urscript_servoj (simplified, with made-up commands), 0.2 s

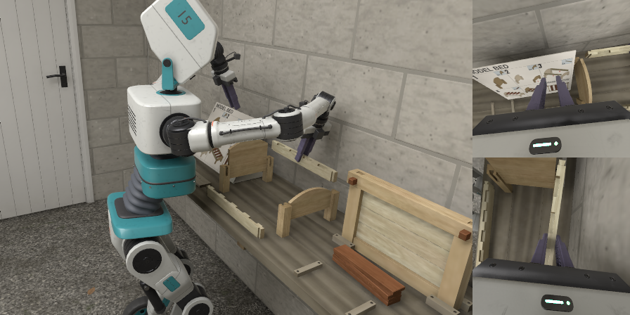R joints 101 26 -97 65 -62 83 -59, 562 -98 189, -6 34 -94, 99 13 -2, 20. L joints 122 55 -82 123 -80 103 77, 408 232 329, 42 7 -91, 15 -99 0, 26. Torso joints 315. Base. Camera -247 -1327 731, 37 86 -36, 92 -38 4
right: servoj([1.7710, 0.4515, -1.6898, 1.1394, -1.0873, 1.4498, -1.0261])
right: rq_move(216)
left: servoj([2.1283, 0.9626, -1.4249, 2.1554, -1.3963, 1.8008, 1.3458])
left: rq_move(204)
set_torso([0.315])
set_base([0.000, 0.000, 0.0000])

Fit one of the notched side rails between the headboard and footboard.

right: servoj([1.7429, 0.3976, -1.6904, 1.0984, -1.1097, 1.4201, -1.0611])
right: rq_move(255)
set_base([0.000, 0.000, -0.0001])
